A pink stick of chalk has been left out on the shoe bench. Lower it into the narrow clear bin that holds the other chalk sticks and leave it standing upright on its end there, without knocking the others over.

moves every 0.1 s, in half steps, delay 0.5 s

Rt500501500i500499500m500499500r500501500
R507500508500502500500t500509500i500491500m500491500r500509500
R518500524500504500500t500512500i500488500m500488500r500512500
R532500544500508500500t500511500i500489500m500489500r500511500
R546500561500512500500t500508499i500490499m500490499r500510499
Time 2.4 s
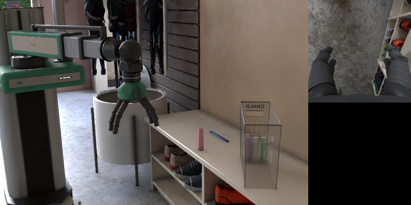C515 R479606556500600500591500543126t518426647i518574647m482574647r482426647e462545574

R557500574500516500500t500506500i500489500m500489500r500511500
R564500581500518500500t500505500i500489500m500489500r500511500
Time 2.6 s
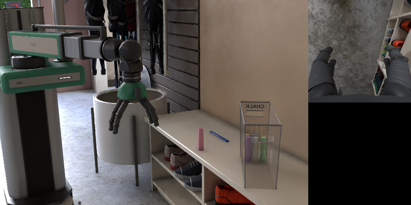C515 R480606557500600500591500542126t518429647i518571647m482571647r482429647e462545574

R567500585501518498500t500506500i500488500m500488500r500512500
R566500586501516498500t500507500i500489500m500489500r500511500
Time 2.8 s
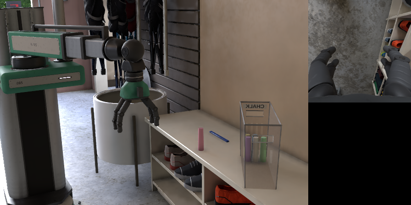C515 R483606561500600500592500539109t518437647i518562647m482562647r482438647e465545578

R566500586500516500500t500508500i500489500m500489500r500511500
R567500585500518500500t500508500i500488500m500488500r500512500
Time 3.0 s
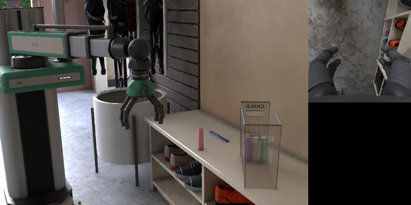C515 R489606569500600500594500534099t518442647i518556647m482556647r482444647e470545585

R565500584501518498500t500509500i500488500m500488500r500512500
R564500585503518499500t500509500i500488500m500488500r500512500
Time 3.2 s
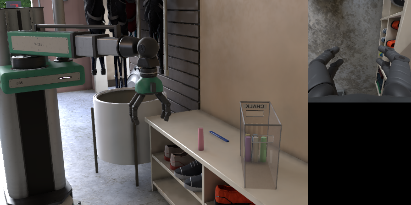C515 R497606579500600500596500527089t518445647i518550647m482550647r482450647e476545593

R566500586503516499500t500509500i500488500m500488500r500512500
R567500585501516498500t500512500i500489500m500489500r500511500
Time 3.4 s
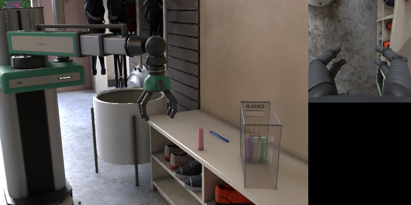C515 R504606589500600499598500521078t518450647i518543647m482543647r482457647e482545602

R565500584500518500500t500512500i500494500m500494500r500506500
R567500585500518500500t500512500i500496500m500496500r500504500
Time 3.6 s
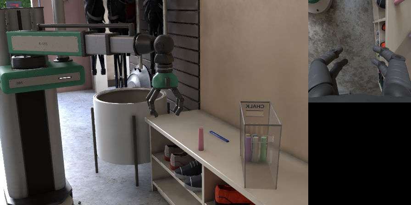C515 R511606598500600499599500514065t518455647i518536647m482536647r482464647e489545610

R566500586501516498500t500501499i500497499m500497499r500503499
R564500585501516498500t500508497i500485495m500485495r500515495
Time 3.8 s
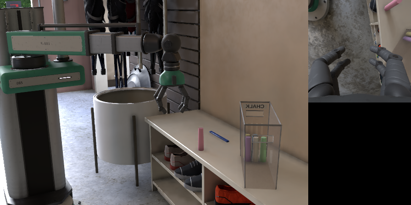C515 R518606608500600500600500508053t518460647i518530647m482530647r482470647e495545617

R559500578503516499500t500505500i500499500m500499500r500501500
R552500567502514501500t500508499i500492498m500492498r500508498
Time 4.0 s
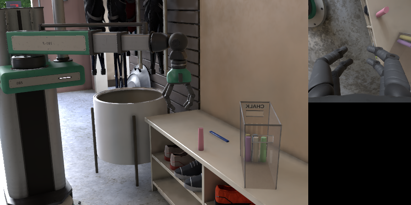C515 R525606617500600499600500501040t518468647i518524647m482524647r482476647e502545625

R538500550500510500500t500515496i500483493m500483493r500517493
R527500534501506498500t500501500i500501500m500501500r500499500
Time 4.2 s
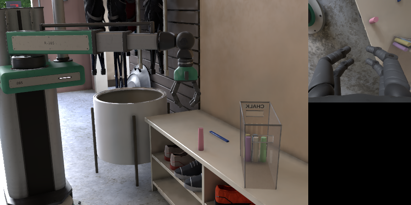C515 R533606627500600499600500495033t518473647i518523647m482523647r482477647e509545633

R513500517501504498500t500496502i500510503m500510503r500490503
hold
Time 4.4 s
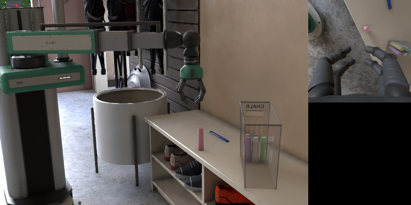C515 R539606636500600500599500488022t518477645i518515644m482515644r482485644e515545641

R500500500
hold
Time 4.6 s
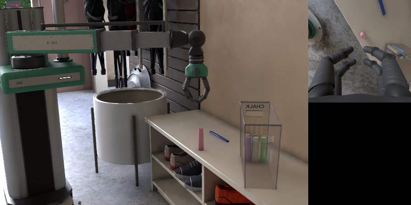C515 R544606642500600499599500484014t518482645i518512644m482512644r482488644e519545646

hold
R500504500
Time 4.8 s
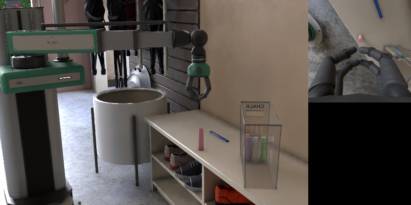C515 R546606644500600500598500482015t518482645i518513644m482513644r482487644e521545648

R500516500e501516498
R500532500e501532498
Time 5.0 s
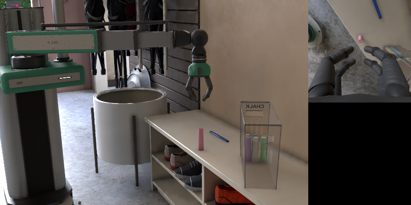C515 R546606644500600500598500482026t518478647i518521646m482521646r482479646e521545648

R500544500e501540498
R500554500e500544500
R500556500e500544500
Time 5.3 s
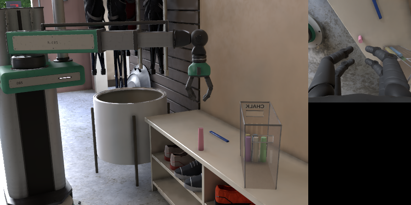C515 R546606644500600500598500482028t518478647i518522647m482522647r482478647e521545648

R500556500e500544500
R500558500e501542498
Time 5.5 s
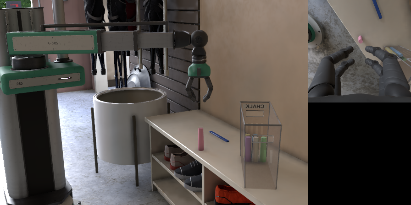C515 R546608644500600500598500482028t518478647i518522647m482522647r482478647e521548648

R500556500e501544498
R500556500e501542498
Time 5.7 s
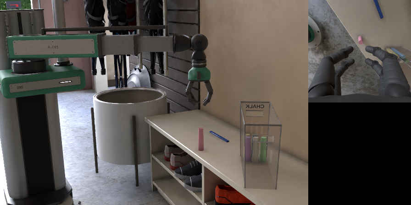C515 R546613644500600500598500482028t518478647i518522647m482522647r482478647e521553648

R500554500e500544500
R500544500e500544500
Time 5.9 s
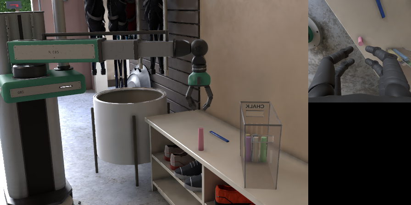C515 R546618644500600500598500482028t518478647i518522647m482522647r482478647e521558648

R500528500e500528500
hold
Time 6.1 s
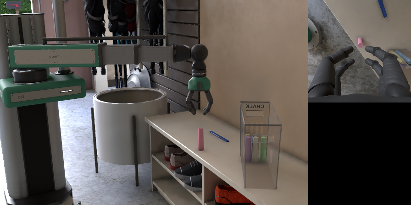C515 R546623644500600500598500482028t518478647i518522647m482522647r482478647e521563648

hold
hold
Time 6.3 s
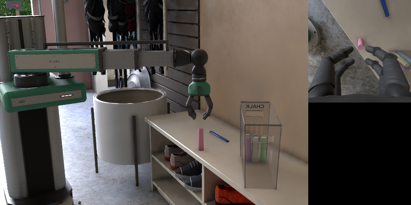C515 R546628644500600500598500482028t518478647i518522647m482522647r482478647e521568648

hold
hold
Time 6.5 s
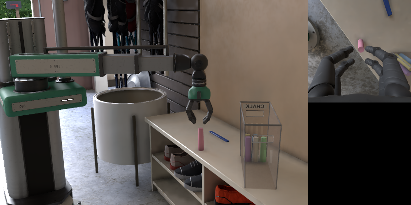C515 R546633644500600500598500482028t518478647i518522647m482522647r482478647e521572648

hold
hold
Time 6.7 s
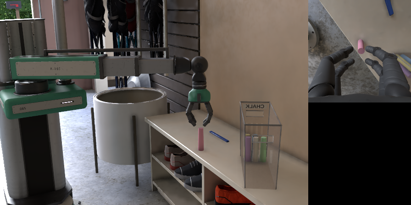C515 R546633644500600500598500482028t518478647i518522647m482522647r482478647e521572648

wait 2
R504500500
R509500501
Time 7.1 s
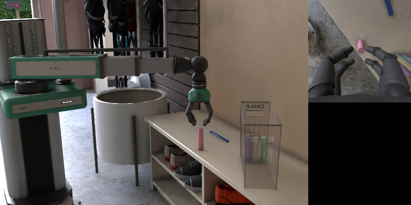C515 R546633644500600500598500482028t518478647i518522647m482522647r482478647e521572648

R507502500
hold
R500500500
hold
R500500500
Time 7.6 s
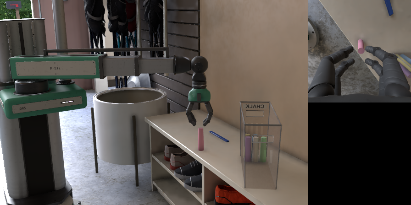C515 R546633644500600500598500482028t518478647i518522647m482522647r482478647e522572648

R500508500e503508499
R500524500e503524499
